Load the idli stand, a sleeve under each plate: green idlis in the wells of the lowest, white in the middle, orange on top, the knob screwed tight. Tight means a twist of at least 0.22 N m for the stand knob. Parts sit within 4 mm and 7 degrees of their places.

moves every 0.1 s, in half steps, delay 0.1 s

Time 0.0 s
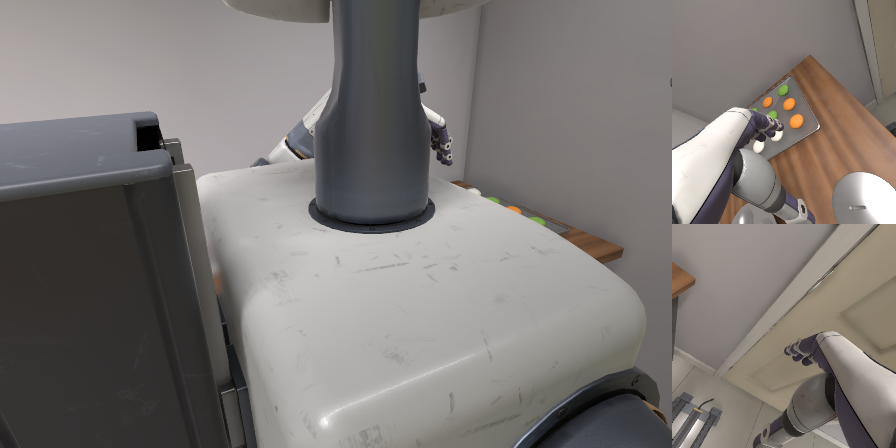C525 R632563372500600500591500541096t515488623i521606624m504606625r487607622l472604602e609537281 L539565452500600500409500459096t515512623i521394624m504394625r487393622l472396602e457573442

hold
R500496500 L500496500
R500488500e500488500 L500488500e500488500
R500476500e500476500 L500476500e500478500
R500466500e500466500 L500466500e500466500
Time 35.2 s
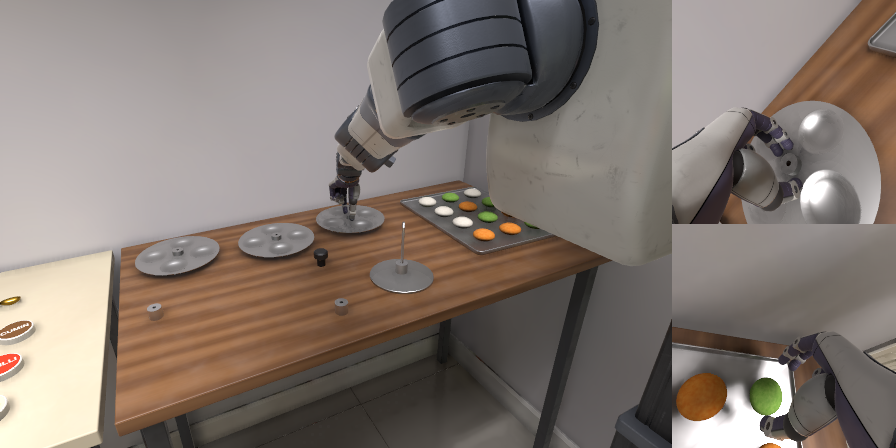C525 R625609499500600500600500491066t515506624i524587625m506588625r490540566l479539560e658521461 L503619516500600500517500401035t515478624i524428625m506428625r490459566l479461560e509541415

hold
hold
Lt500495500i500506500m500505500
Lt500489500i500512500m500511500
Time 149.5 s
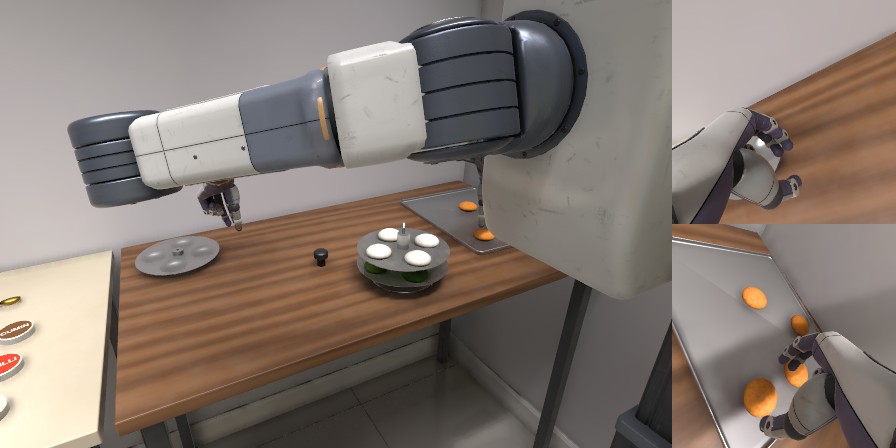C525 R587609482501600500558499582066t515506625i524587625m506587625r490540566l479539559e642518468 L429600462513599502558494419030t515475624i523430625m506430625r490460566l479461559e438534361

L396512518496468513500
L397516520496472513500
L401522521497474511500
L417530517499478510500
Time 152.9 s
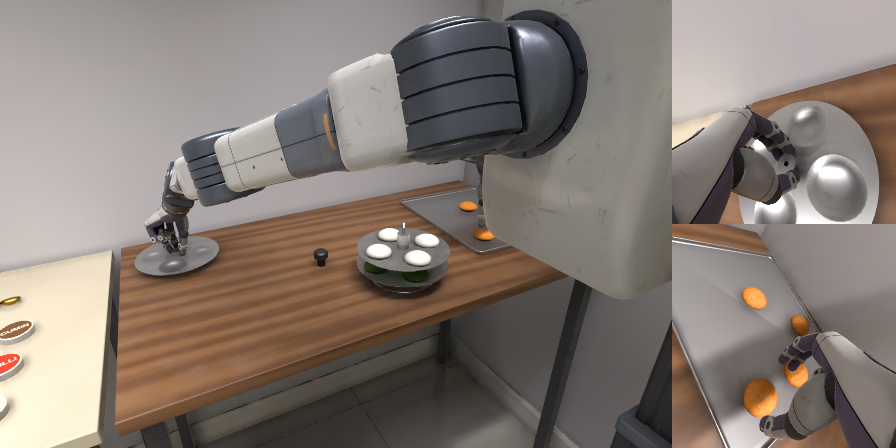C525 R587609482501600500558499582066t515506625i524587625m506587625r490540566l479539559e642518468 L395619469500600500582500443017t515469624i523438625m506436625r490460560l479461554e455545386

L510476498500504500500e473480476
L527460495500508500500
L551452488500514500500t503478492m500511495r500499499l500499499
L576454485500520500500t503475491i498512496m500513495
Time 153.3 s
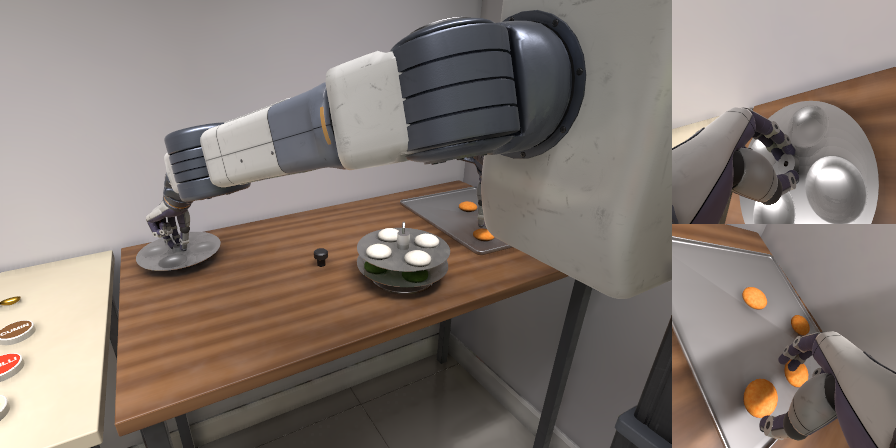C525 R587609482501600500558500582066t515506625i524587625m506587625r490540566l479539559e642518468 L399613468500600500579500439017t514469624i523438625m506436625r490460558l479461553e447540377

L595458480499524499500t504471488i498515494m499515493r499499499
L603458480499526499500r499499499l500499499
L606460480500528500500
L607464482500530500500i498514495m500514494r500498499l500499499e483480458
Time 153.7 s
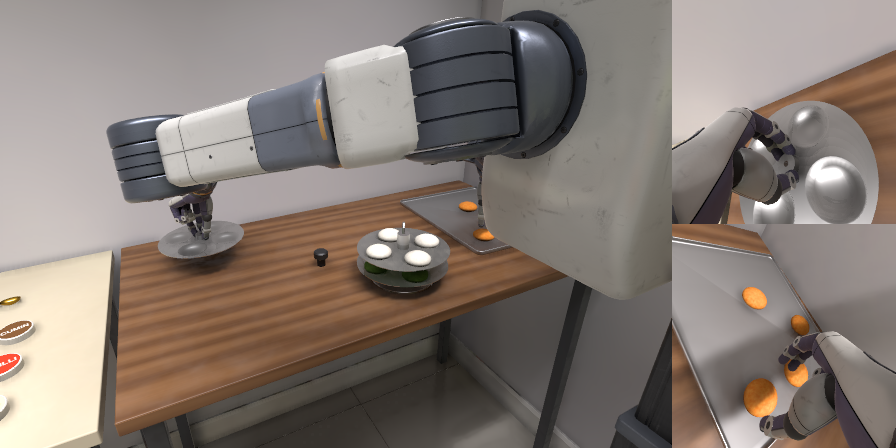C525 R587609482501600500558500582066t515506625i524587625m506587625r490540566l479539559e642518468 L419604464499600500568501426016t514468624i524438625m505436625r490459557l478459551e439535363

L606466480500532497500e485478466
L607466482500534497500
L604466482499534499500
L606468483499534499500
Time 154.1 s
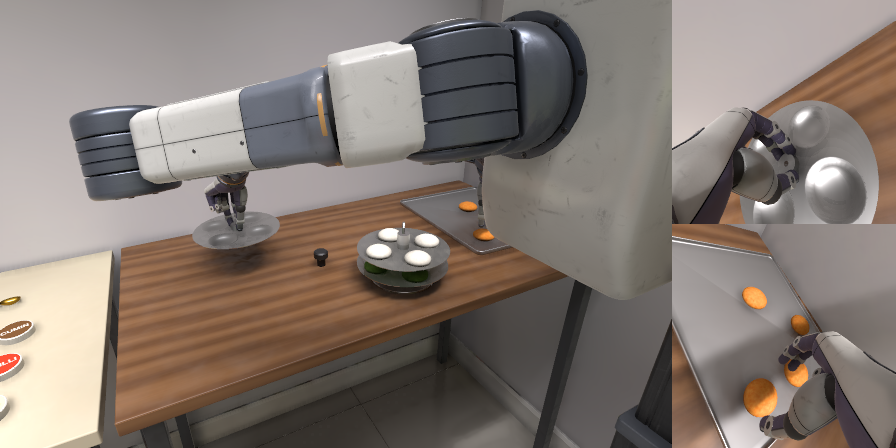C525 R587609482501600500558499582066t515506625i524587625m506587625r490540566l479539559e642518468 L442597459499600500548501412016t515468624i524438625m506436625r490457556l478459551e437532357

L607466482499534499500
L607466482500534500500
L604466482501534499500e499486501
L604468482500534497500e499482507
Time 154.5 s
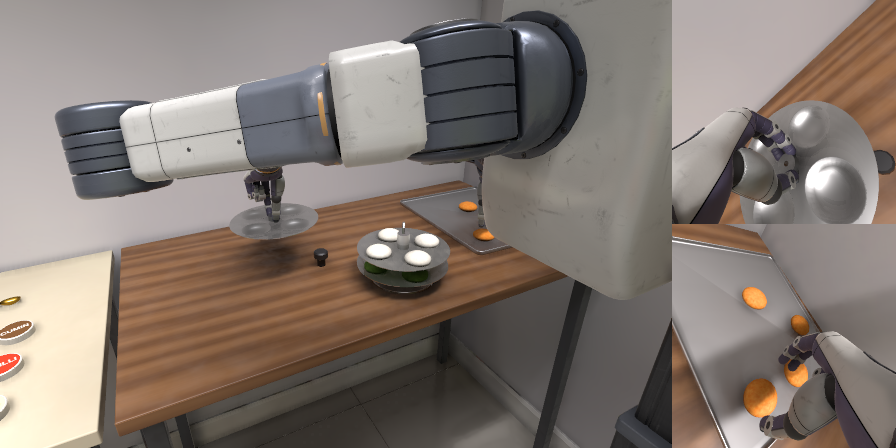C525 R587609482501600500558499582066t515506625i524587625m506587625r490540566l479539559e642518468 L465590454499600500525501403016t515468624i524438625m506436625r490457556l478459551e436530355

L603468480499532499500
L604470482499532499500
L604472482500532500500
L606474480500532500500
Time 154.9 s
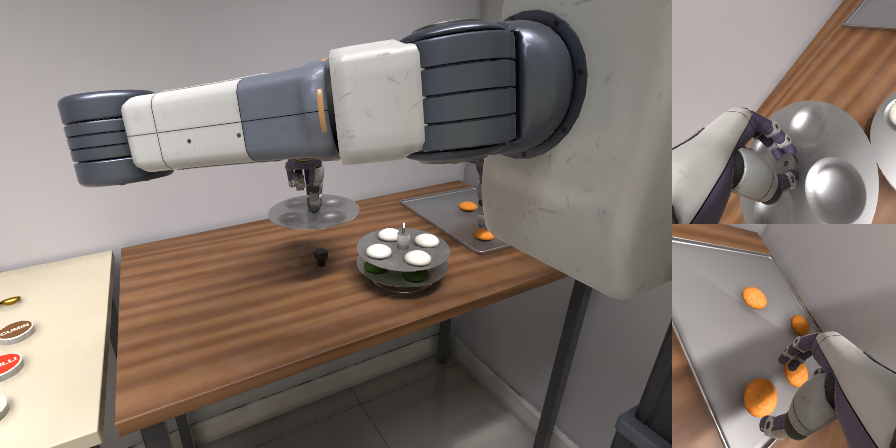C525 R587609482501600500558499582066t515506625i524587625m506587625r490540566l479539559e642518468 L487584450500600500501500400016t515468624i524438625m506436625r490457556l478459551e437528360

L609476480500530500500
L609480480499528499500e515492551
L609488480499528499500
L606500480500526500500
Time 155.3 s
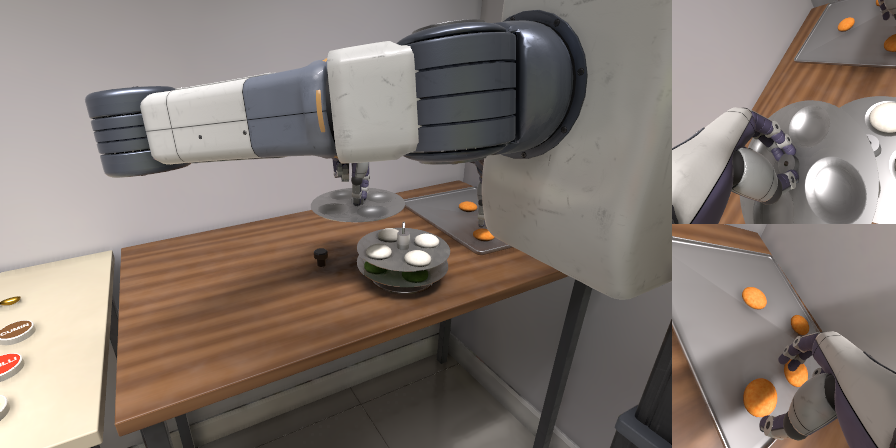C525 R587609482501600500558499582066t515506625i524587625m506587625r490540566l479539559e642518468 L511579445500600500478500402016t515468624i524438625m506436625r490457556l478459551e441527370

L593518482500522500500
L563538486499516499500
L532540493500510497500
L511522497
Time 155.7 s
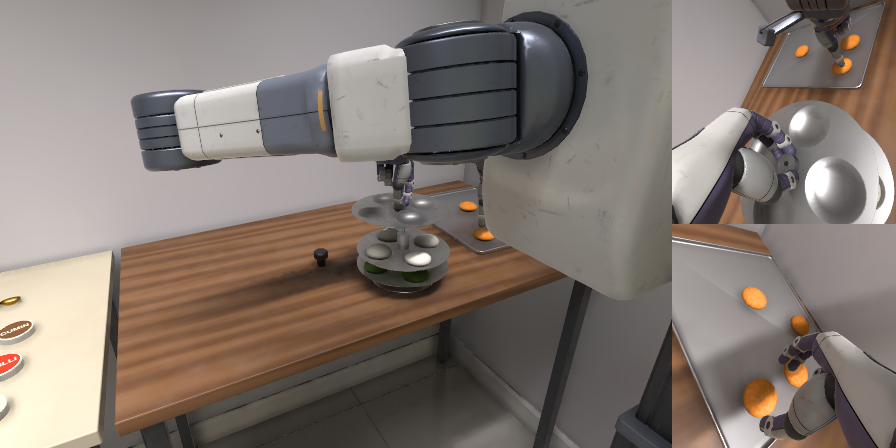C525 R587609482501600500558500582066t515506625i524587625m506587625r490540566l479539559e642518468 L528585441500600500464499407016t515468624i524438625m506436625r490457556l478459551e446533378

L501506499
hold
Lt505471488l500499500
L500500500501496501500
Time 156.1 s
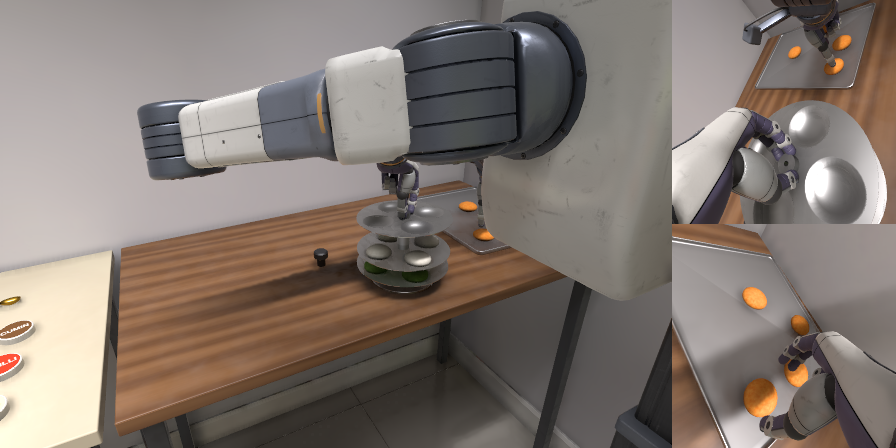C525 R587609482501600500558499582066t515506625i524587625m506587625r490540566l479539559e642518468 L528587441500600500464500407016t515468624i524438625m506436625r490457556l478459551e446534378

L501504501501488504500
L503508500501486504500
L501510499
L501512499
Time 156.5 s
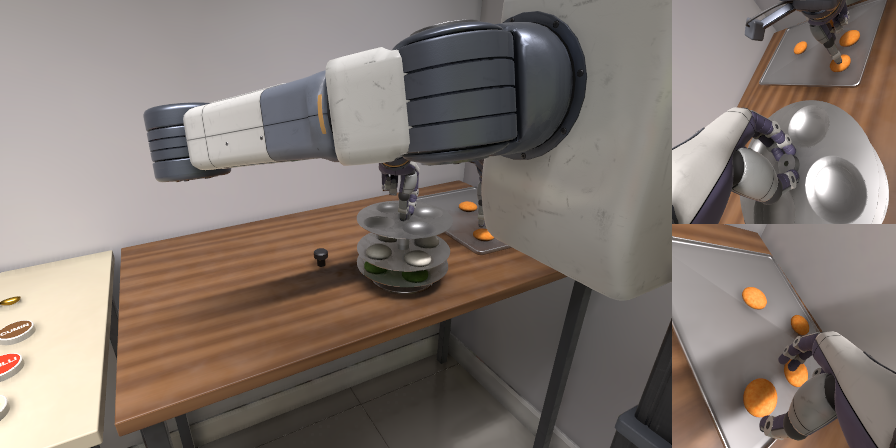C525 R587609482501600500558499582066t515506625i524587625m506587625r490540566l479539559e642518468 L528588441498600501470501405016t515468624i524438625m506436625r490457556l478458551e447536380

L500512500500498500500
L500508500
hold
hold
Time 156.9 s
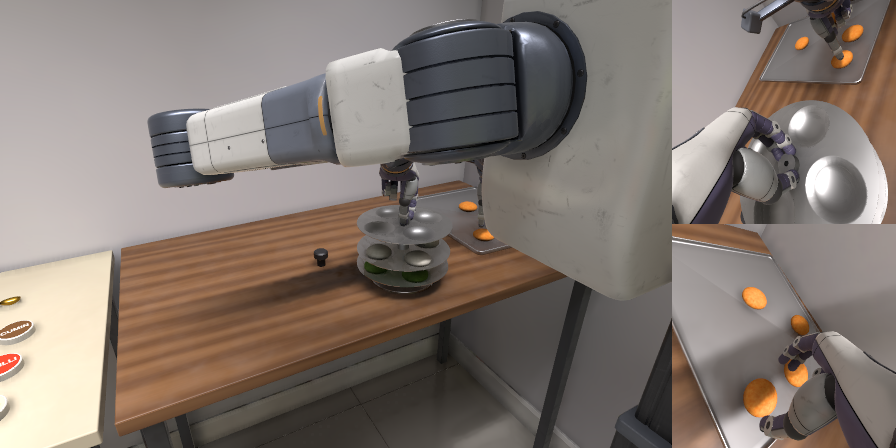C525 R587609482501600500558499582066t515506625i524587625m506587625r490540566l479539559e642518468 L528590441498600501471501404016t515468624i524438625m506436625r490457556l478458551e447537380

hold
L500510500
L500522500e501506499
L500526500
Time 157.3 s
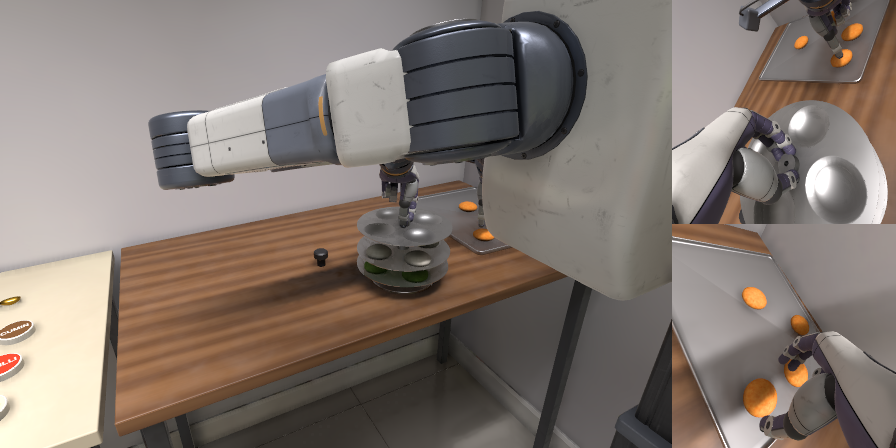C525 R587609482501600500558499582066t515506625i524587625m506587625r490540566l479539559e642518468 L528593441498600501471500404016t515468624i524438625m506436625r490457556l478458551e448538379

L500518500
L500510500
hold
hold
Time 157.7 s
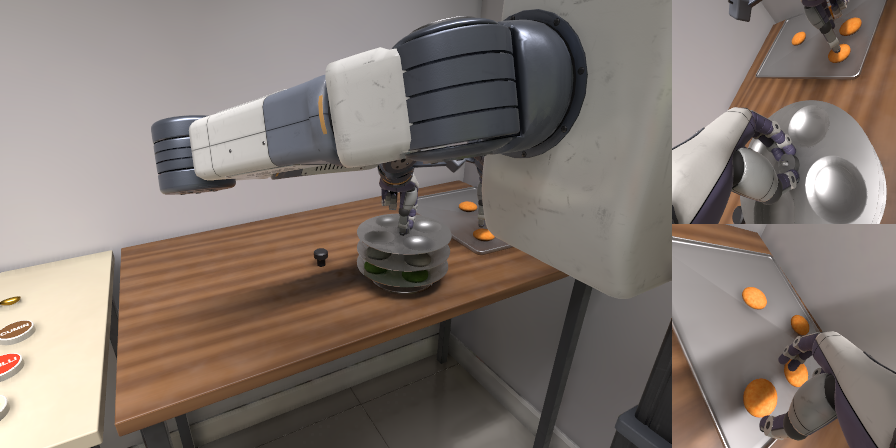C525 R587609482501600500558499582066t515506625i524587625m506587625r490540566l479539559e642518468 L528595441498600501471500404016t515468624i524438625m506436625r490457556l478458551e448539379

hold
Lt503485495i498507498m500508497
Lt501500500i500501500m500501500
Lt500502500i500498500m500498500
Lt499504500i500496500m500496500
Lt499508500i500492500m500492500r500501502l500501501
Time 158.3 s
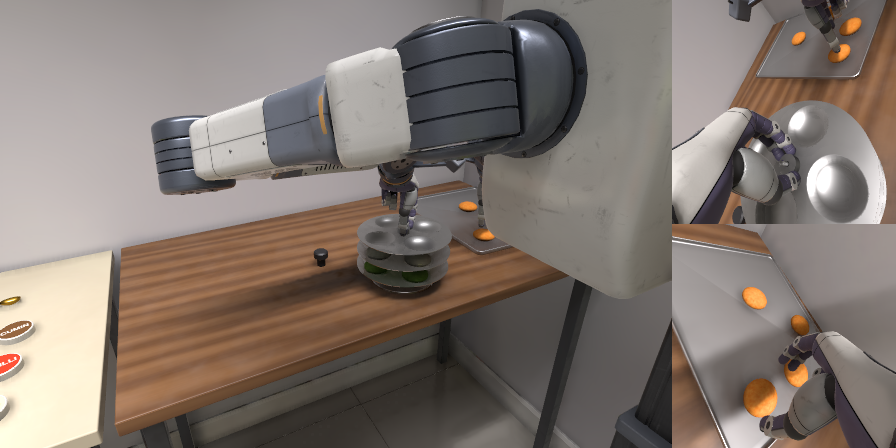C525 R587609482501600500558499582066t515506625i524587625m506587625r490540566l479539559e642518468 L528595441498600501471501404020t515471624i524436625m507434625r490457556l478458551e448539379

Li500492500m500492500r500500504l501503503
Lt500505500i500495500m500497500r500501504l501502506
L497498500t500503500i499497500m500499500r500502506l501501504
L483484503500502500500t500506500i499494500m500495500r500502505l500500502
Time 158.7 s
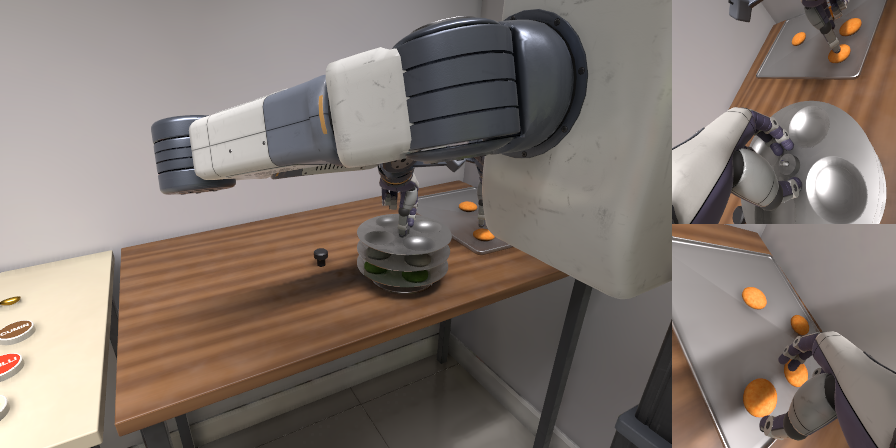C525 R587609482501600500558499582066t515506625i524587625m506587625r490540566l479539559e642518468 L528595441498600501471501404035t515478624i524429625m507428625r490458560l478460555e448539379

L463464506t500506500r500500503l500500502
L432466504500506500500i500495500r500500502
L404480501499508499500r500500502
L388494503499510499500l500500502
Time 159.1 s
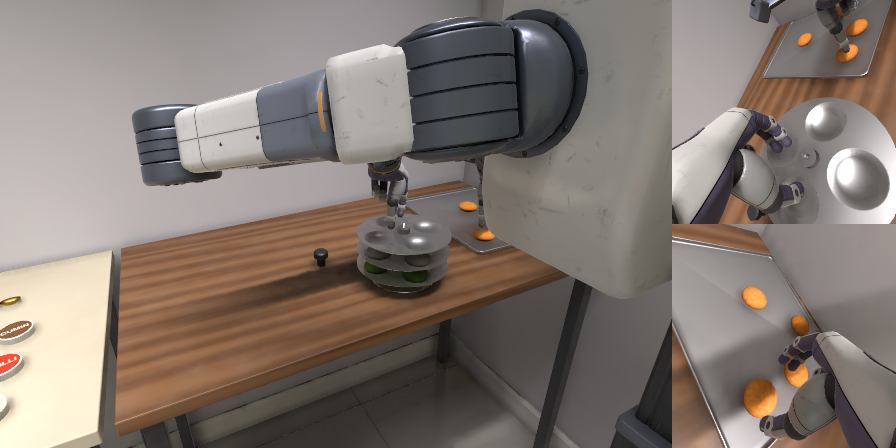C525 R587609482500600500558500582066t515506625i524587625m506587625r490540566l479539559e642518468 L518589442498600501468500405046t515484624i523423625m507422625r490459564l478460557e441532369

L387502501500512500500e469464423
L387508501500514500500
L390514501499514499500l501500501
L391522500499512499500
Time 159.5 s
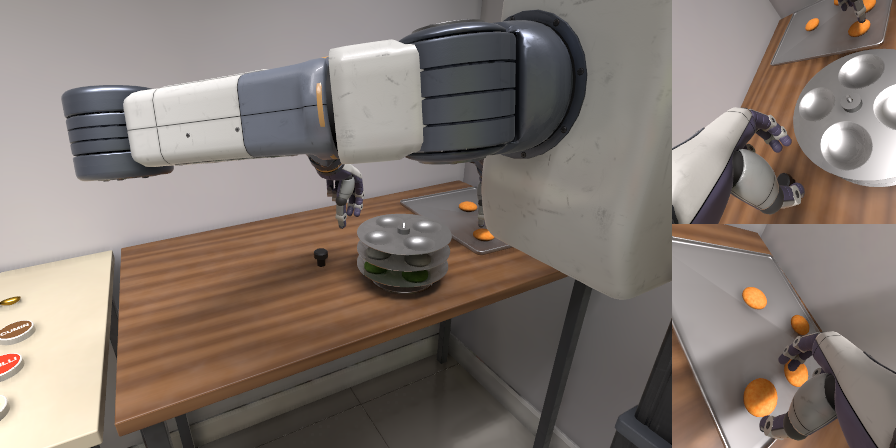C525 R587609482501600500558499582066t515506625i524587625m506587625r490540566l479539559e642518468 L493590443499600501459500409047t515484624i524422625m507422625r490459566l478460559e435526354

L390526501500512500500
L391530500500514500500
L393534501500512500500
L407532501500510500500
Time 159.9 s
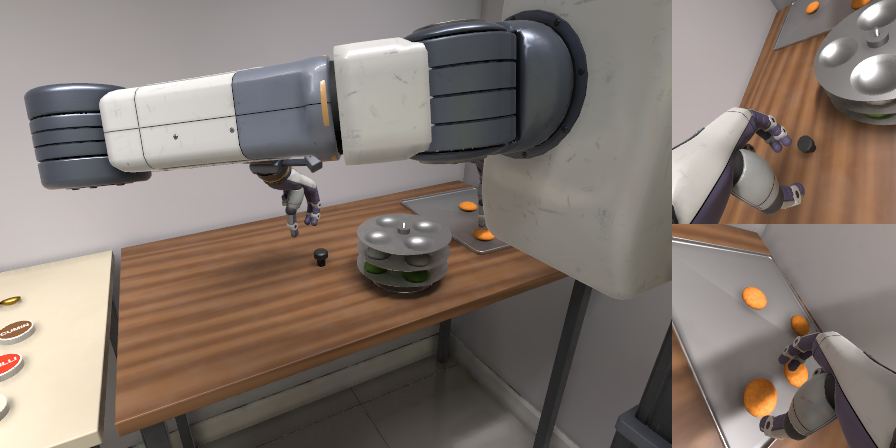C525 R587609482501600500558499582066t515506625i524587625m506587625r490540566l479539559e642518468 L470596444500600500451500413047t515484624i524422625m507422625r490459566l479460559e435527347

L422528500500508500500
L453516499500506500500
hold
hold
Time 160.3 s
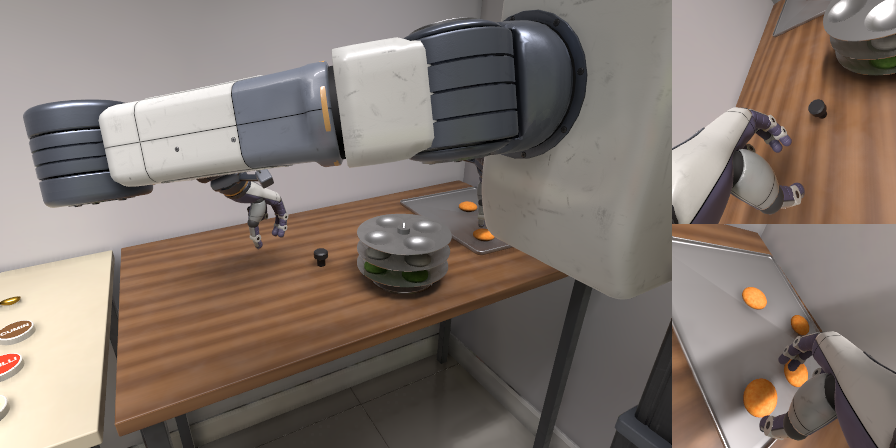C525 R587609482501600500558499582066t515506625i524587625m506587625r490540566l479539559e642518468 L456601444500600500447500415047t515484624i524422625m507422625r490459566l479460559e435530347

hold
hold
Lt500502501i499497501m499502499
Lt500510501i497489501m499516491
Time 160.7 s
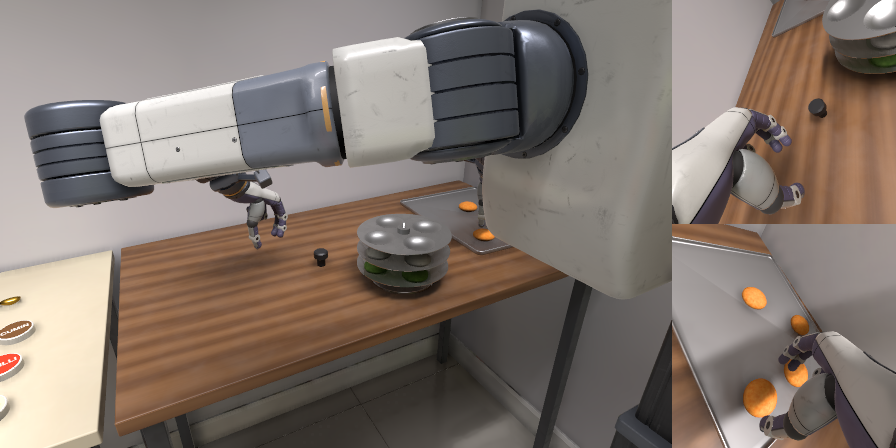C525 R587609482501600500558499582066t515506625i524587625m506587625r490540566l479539559e642518468 L456601444500600500447500415047t515484624i523421626m506423625r490459566l479460559e435530347

Lt500519500i495480500m499529474
Lt500524498i494477498m500530457
Lt500519498i494483497m502518462
Lm501506476
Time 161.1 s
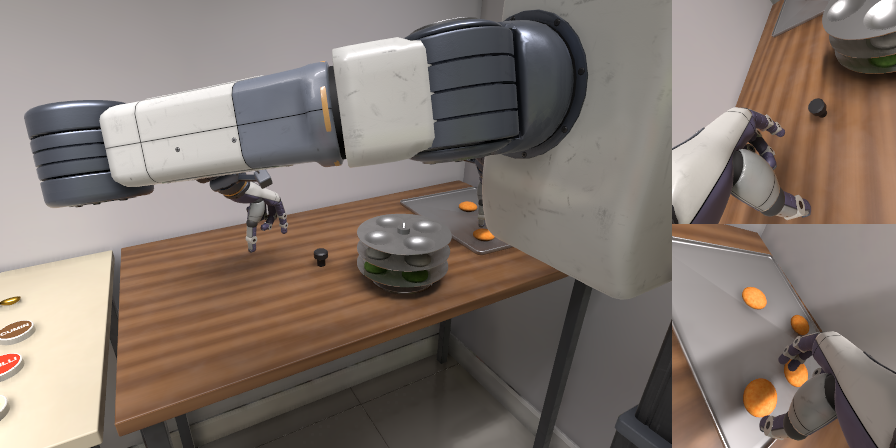C525 R587609482501600500558499582066t515506625i524587625m506587625r490540566l479539559e642518468 L456601444500600500447500415067t515508624i517396625m506456584r490459566l479460559e435530347

Lm500502493
Lt501501500m500500496
hold
R500510500
R497532497499500501500
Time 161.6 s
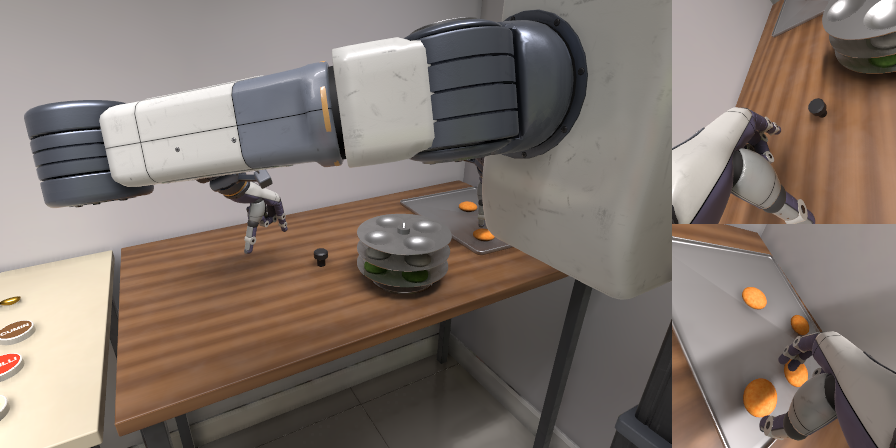C525 R587609482501600500558499582066t515506625i524587625m506587625r490540566l479539559e642518468 L456601444500600500447500415071t515512623i515396624m506456575r490459566l479460559e435530347

R496550496
R497550497
R500540500
R500520500
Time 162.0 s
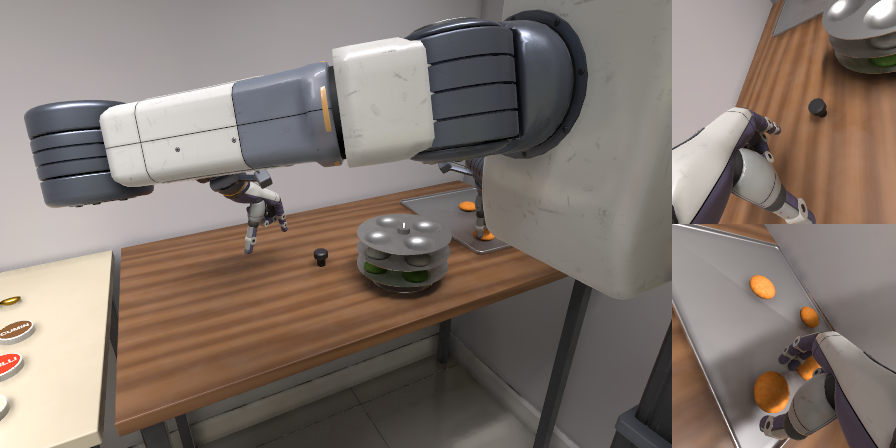C525 R586619481500600499558500582066t515506625i524587625m506587625r490540566l479539559e639524468 L456601444500600500447500415071t515512623i515396624m506456575r490459566l479460559e435530347

hold
hold
Rt500502500i500495500m500496500
Rt500510500i500487500m500488500
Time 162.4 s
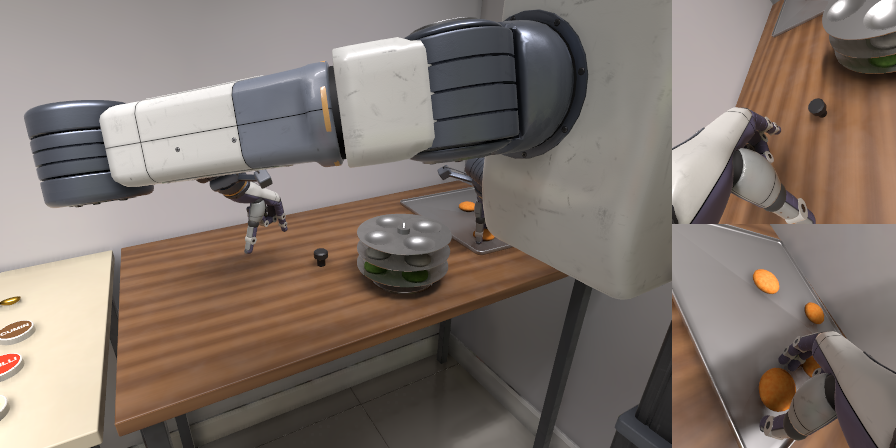C525 R586620481500600500558500582065t515507625i524587625m506586625r490540566l479539559e638524468 L456601444500600500447500415071t515512623i515396624m506456575r490459566l479460559e435530347

Ri500487500m500488500
Rt500510500i500495500m500495500
Rt500498500i500499500m500499500
Rt500502499i499499500m500499499r500500499l500500499
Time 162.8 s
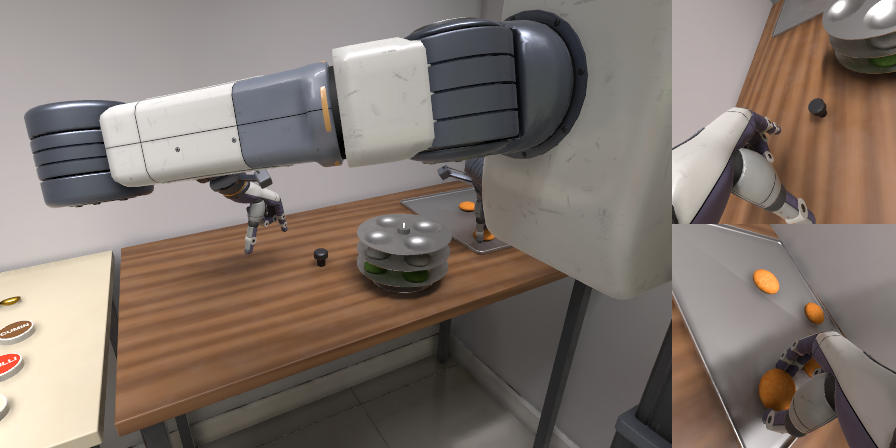C525 R586620481500600500558500582048t515514625i524577625m506578626r490540566l479539559e638524468 L456601444500600500447500415071t515512623i515396624m506456575r490459566l479460559e435530347

Rm500497499r500500497l500500498
Rt500504500i499497500l500500497
Rt500504500i500497500m500497500r500500497
Rr500501498l500501498
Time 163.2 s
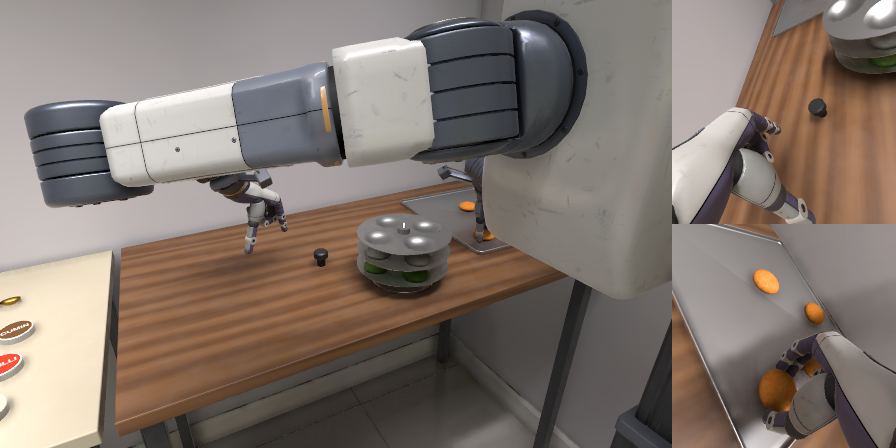C525 R586620481500600500558500582047t515514625i523576625m506576625r490540563l478539557e638524468 L456601444500600500447500415071t515512623i515396624m506456575r490459566l479460559e435530347

Ri500497500m500497500
R500498500r500501499
R494480497t500505500
R484456493
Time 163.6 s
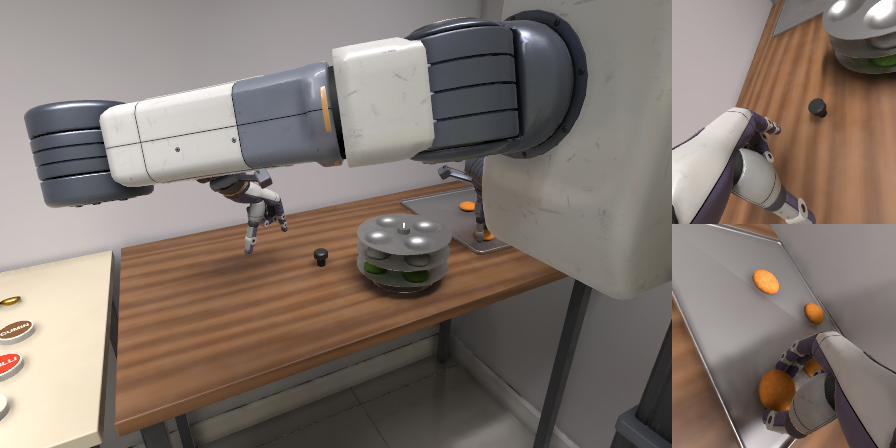C525 R586618481500600500558500582046t515513625i524575626m506575625r490541561l478540556e639523468 L456601444500600500447500415071t515512623i515396624m506456575r490459566l479460559e435530347

R463440486501496501500
R440432478500494500500e461464509
R428432471500494500500 Le499490501
R420434470500494500500
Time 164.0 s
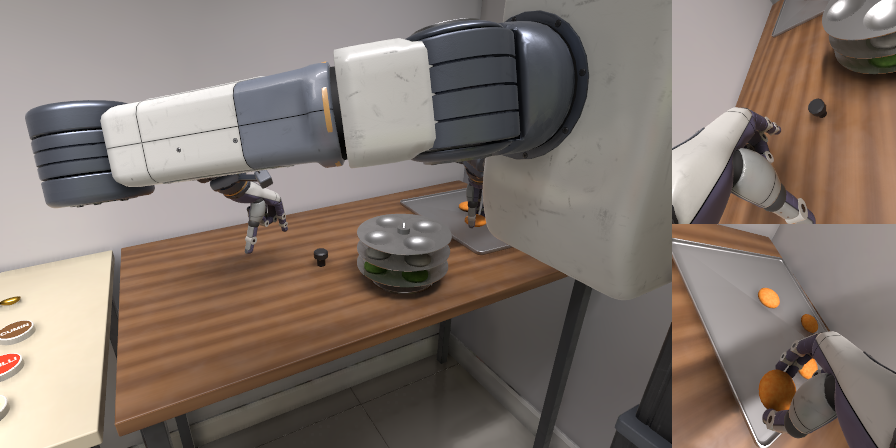C525 R575605477499600500555500584046t515514625i524575626m506575625r490541561l478540555e631516470 L456601444500600500447500415071t515512623i515396624m506456575r490459566l479460559e435529347

R420440470500494500500
R416442469500492500500
R416452466500492500500
R410460466500494500500
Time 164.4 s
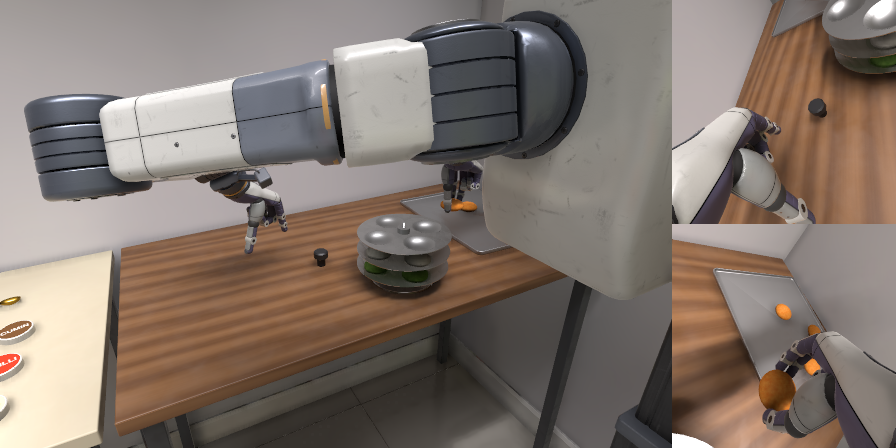C525 R557592471499600500550500586046t515514625i524575626m506575625r490541561l478540555e616512470 L456601444500600500447500415071t515512623i515396624m506456575r490459566l479460559e435529347

R406470464500494500500
R405478463500492500500
R403490462500492500500
R405500463500494500500
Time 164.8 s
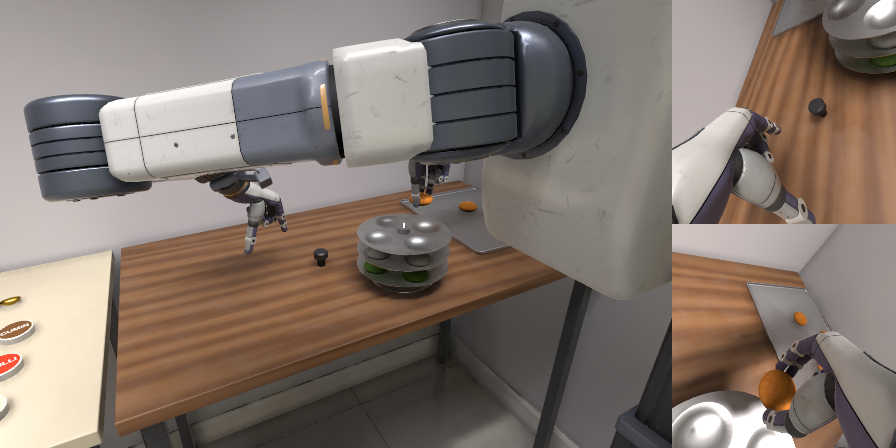C525 R536587463500600501546500589046t515514625i524575626m506575625r490541561l478540555e597511467 L456601444500600500447500415071t515512623i515396624m506456575r490459566l479460559e435529347

R413514466500494500500
R428524471
R455532481499498501500
R483532495
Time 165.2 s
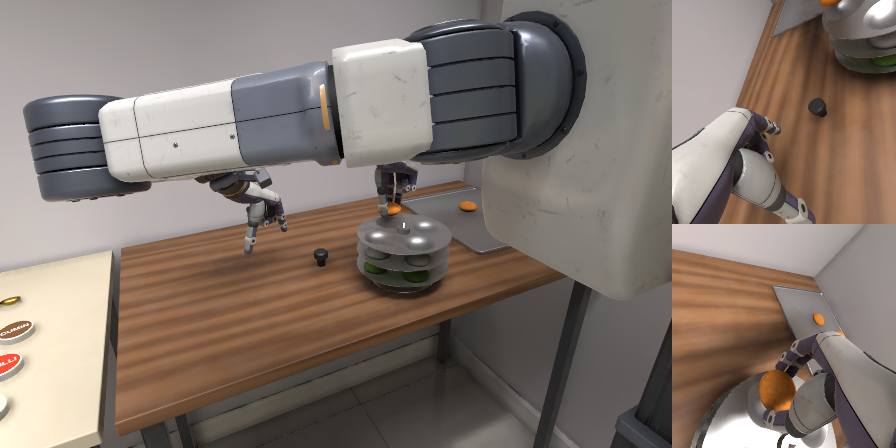C525 R520592457500600500543500590046t515514625i524575626m506575625r490541561l478540555e582516461 L456601444500600500447500415071t515512623i515396624m506456575r490459566l479460559e435529347

R499522501
R501508501
hold
hold
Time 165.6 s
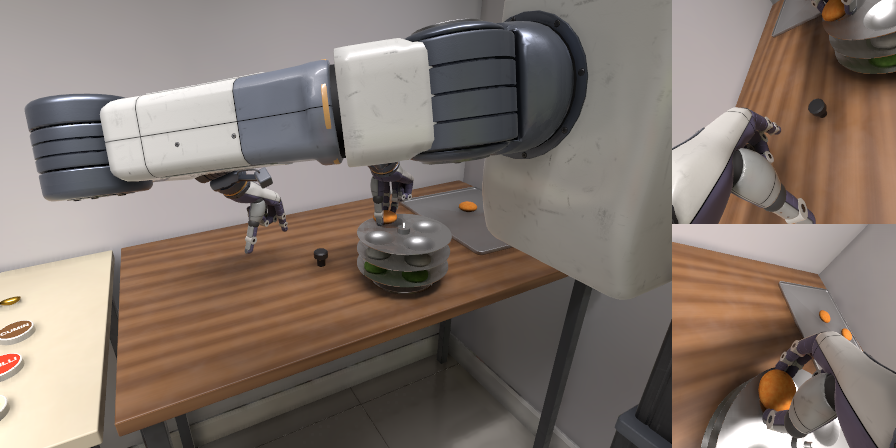C525 R520595457500600500543500590046t515514625i524575626m506575625r490541561l478540555e581518461 L456601444500600500447500415071t515512623i515396624m506456575r490459566l479460559e435529347

R508500494
R517500488
R514498491
hold
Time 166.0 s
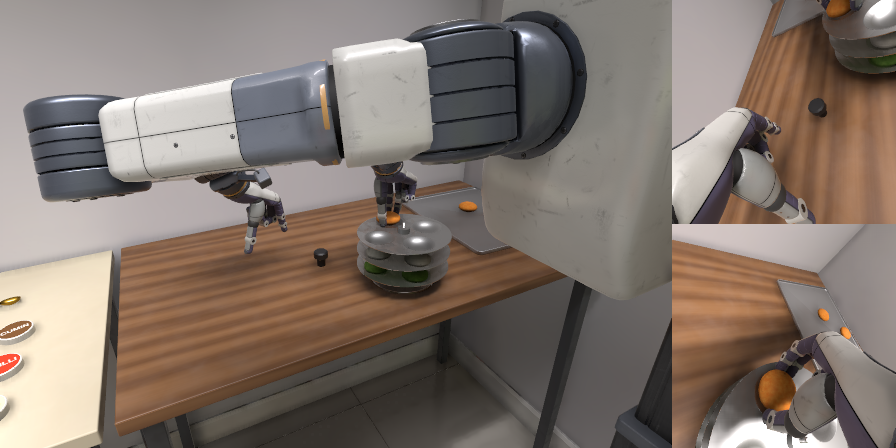C525 R522595455500600500543500590046t515514625i524575626m506575625r490541561l478540555e582518462 L456601444500600500447500415071t515512623i515396624m506456575r490459566l479460559e435529347

R500500500
hold
Rt500503500i500498500m500498500
Rt500501500i500499500m500499500
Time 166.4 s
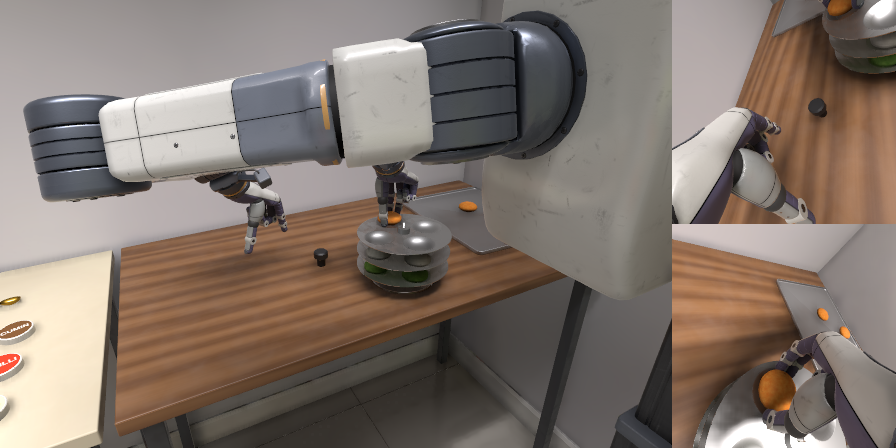C525 R522595455500600500543500590046t515514625i524575626m506575625r490541561l478540555e583518462 L456601444500600500447500415071t515512623i515396624m506456575r490459566l479460559e435529347

R500498500t500499500i500501500m500501500
Rt500497500i500504500m500503500
Rt500495500i500506500m500506500
Rt500491500i500512500m500511500r500500502l500500502
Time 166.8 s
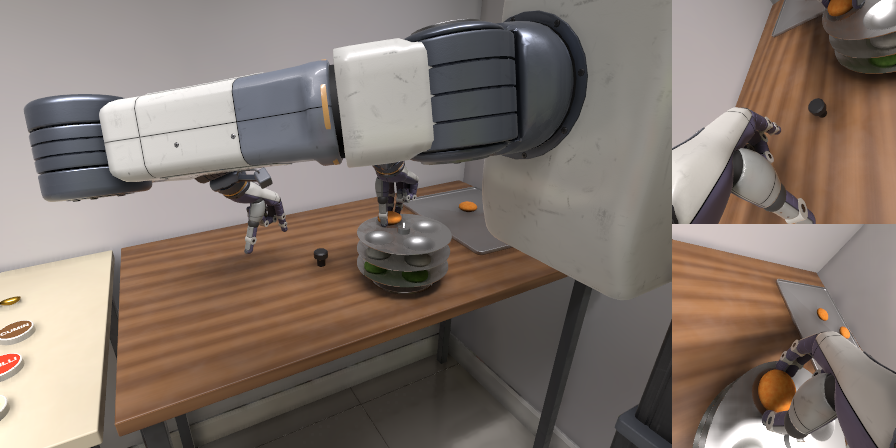C525 R522595455500600500543500590052t514511625i524578626m506578626r490541561l478540555e583517462 L456601444500600500447500415071t515512623i515396624m506456575r490459566l479460559e435529347

Rt500495500i500509500l501499503
hold
R504490501r500500502l501499502
R511466506500504500500r500500502
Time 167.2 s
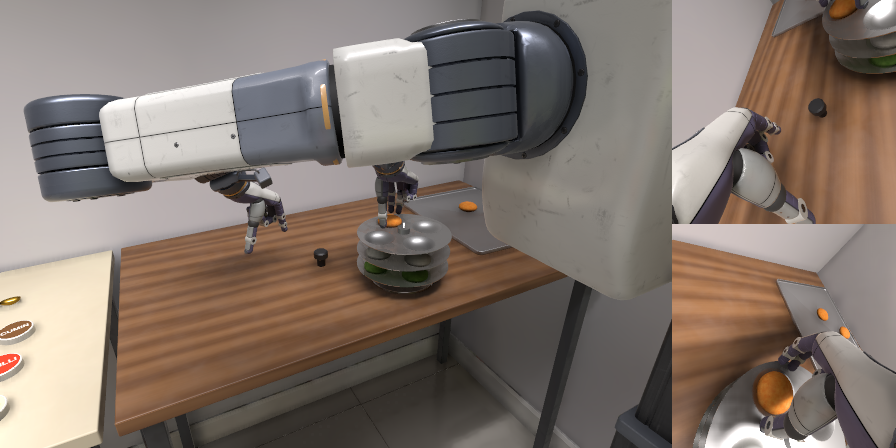C525 R523594455500600500543500590066t514506625i524587626m506587626r490541564l479539558e583517462 L456601444500600500447500415071t515512623i515396624m506456575r490459566l479460559e435529347

R530456512500510500500r500500502l500500501
R565472527500518500500
R592492540500526500500r500499501
R602506544500530500500e577476525
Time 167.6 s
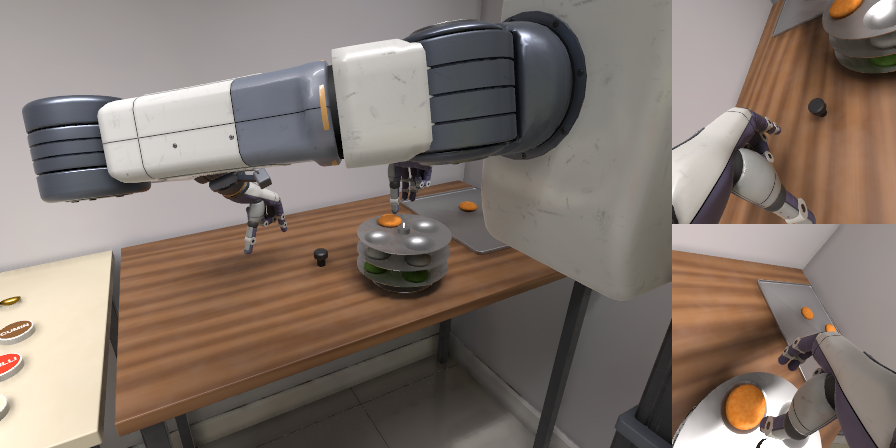C525 R535588461499600500554500584066t514506625i524587626m506587626r490541565l479539559e594513466 L456601444500600500447500415071t515512623i515396624m506456575r490459566l479460559e435529347

R602514544500532500500e574474519
R601518543501534499500e574490516
R600522541500534497500
R600522544499536499500
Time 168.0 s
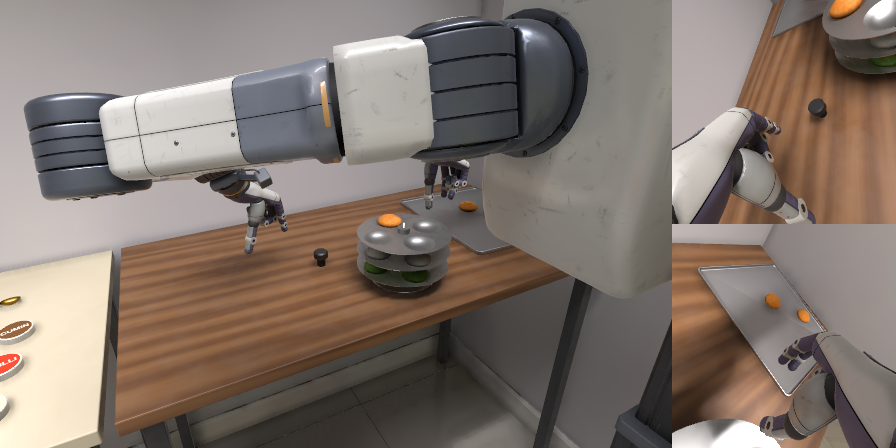C525 R557591470500600501573500568066t514506625i524587626m506587626r490540566l479539559e611510470 L456601444500600500447500415071t515512623i515396624m506456575r490459566l479460559e435528347

R601524543500536500500
R600524541500536500500
R601524543500536500500
R598524543501534499500
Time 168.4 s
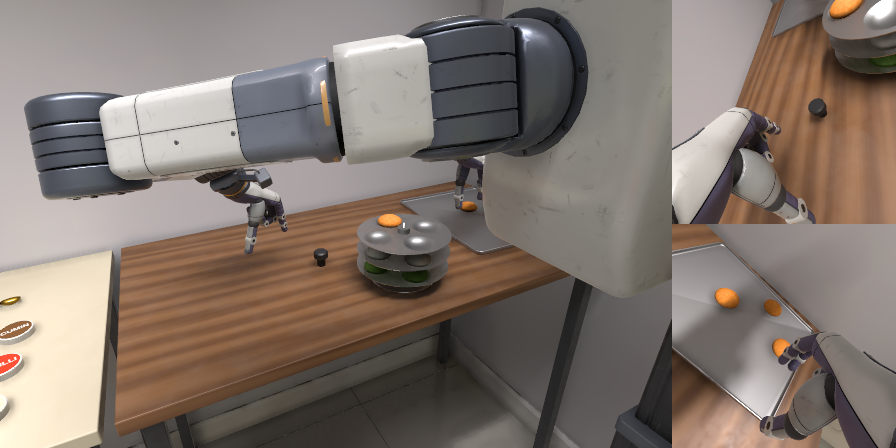C525 R579597478499600500589501546066t514506625i524587626m506587626r490540566l479539559e630513470 L456601444500600500447500415071t515512623i515396624m506456575r490459566l479460559e435528347

R598528543500532497500
R597534541499530499500
R588538539500528500500
R570544529500522500500
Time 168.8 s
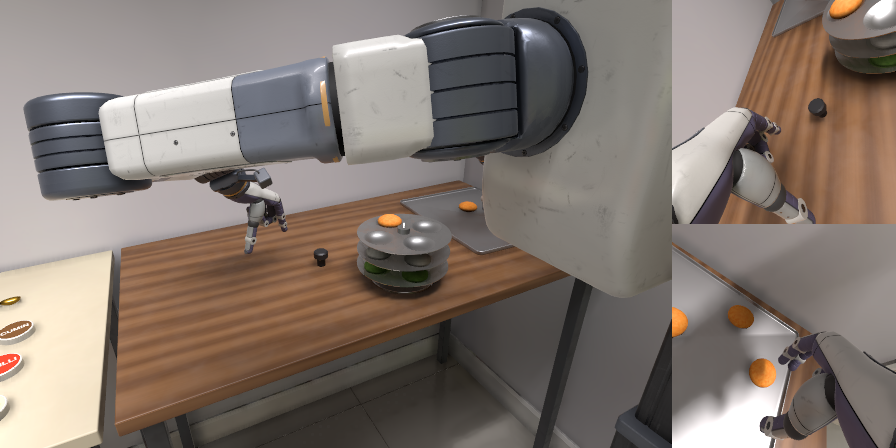C525 R600604487500600500597500524066t514506625i524587626m506587626r490540566l479539559e645516467 L456601444500600500447500415071t515512623i515396624m506456575r490459566l479460559e435528347

R544538518501514499500
R521522510501508499500
hold
hold
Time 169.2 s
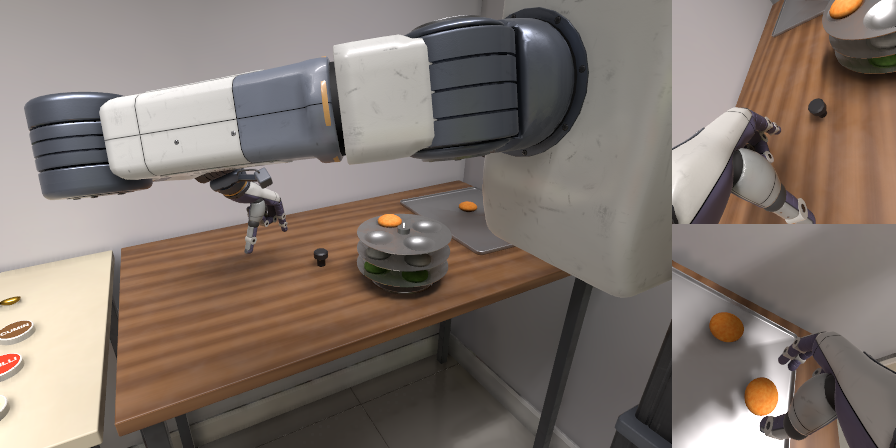C525 R606609489500600500599500517066t514506625i524587626m506587626r490540566l479539559e648519466 L456601444500600500447500415071t515512623i515396624m506456575r490459566l479460559e435528347

hold
R499524499
R496548499
R496556499499500501500
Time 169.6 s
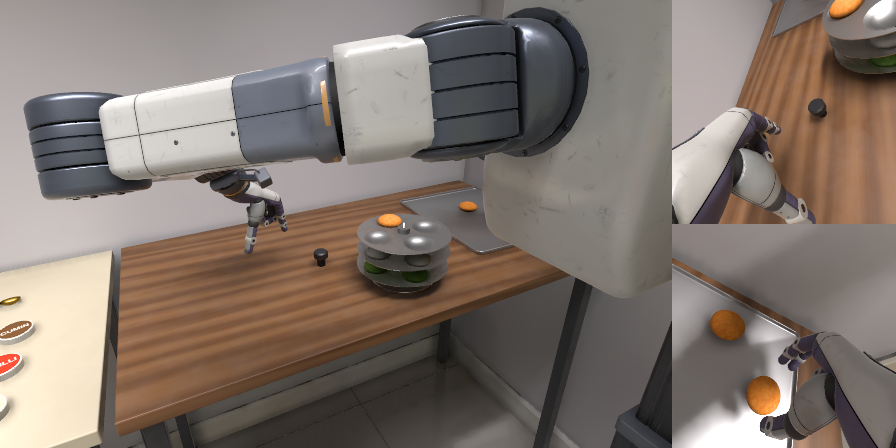C525 R606614489500600500599500517066t514506625i524587626m506587626r490540566l479539559e646522466 L456601444500600500447500415071t515512623i515396624m506456575r490459566l479460559e435528347

R499544501
R500524500
R501506499
hold
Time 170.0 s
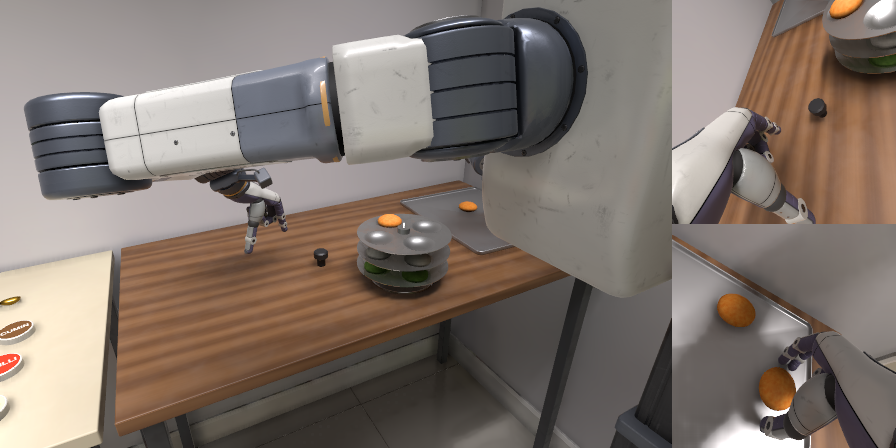C525 R606620489500600500599500517066t514506625i524587626m506587626r490540566l479539559e644525466 L456601444500600500447500415071t515512623i515396624m506456575r490459566l479460559e435528347

R500500500
Rt501504500i500496500m500494500
Rt501510500i500490500m500488500
Ri500490500m500488500
Rt500509500i500490500m500495500
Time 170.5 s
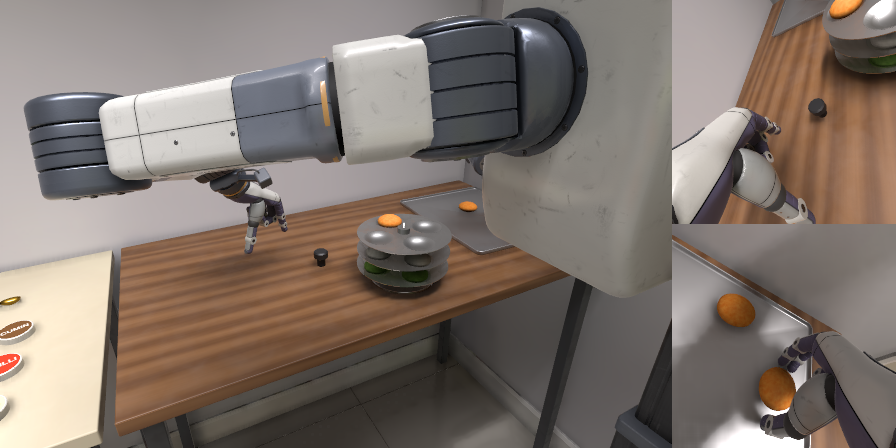C525 R606620489500600500599500517054t515512625i524581626m506580626r490540566l479539559e644525466 L456601444500600500447500415071t515512623i515396624m506456575r490459566l479460559e435528347

Rt500502500m500496500
Rt500501499i500499499m500498499
Rt500502499m500497499r500501498l500500498
Rt500505499i499498499m500497499r500500497
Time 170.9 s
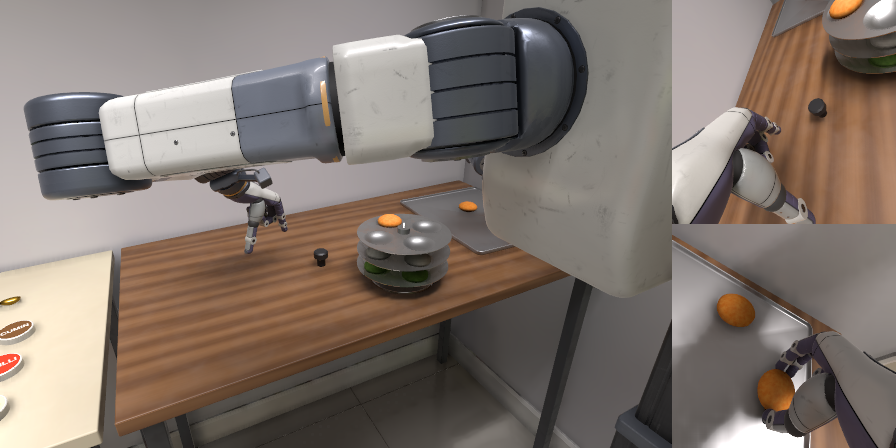C525 R606620489500600500599500517047t515513625i524576626m506575625r490540566l479539559e644525466 L456601444500600500447500415071t515512623i515396624m506456575r490459566l479460559e435528347

Rl500500497
Rr500500497
Rl501501498
R499496499r500501498
